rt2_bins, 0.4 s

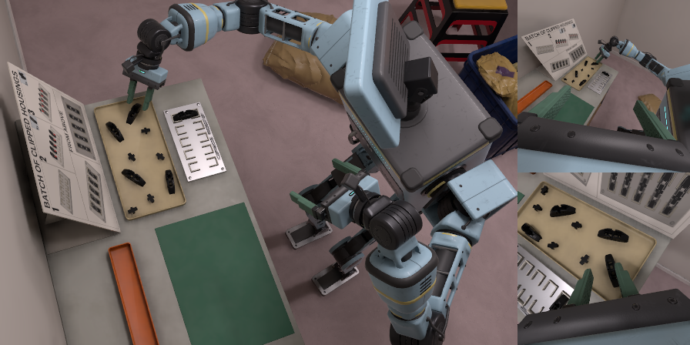R 574 -481 68, 43 33 -84, 59 -81 -1, 39. L 414 78 458, 15 -83 -54, -98 -19 2, 110. Base. Camera 891 389 1515, -32 -32 -89, -86 49 13

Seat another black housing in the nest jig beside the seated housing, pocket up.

0 136 124 114 128 128 144 165 128 128 128 128 128 128 0 128 128 128
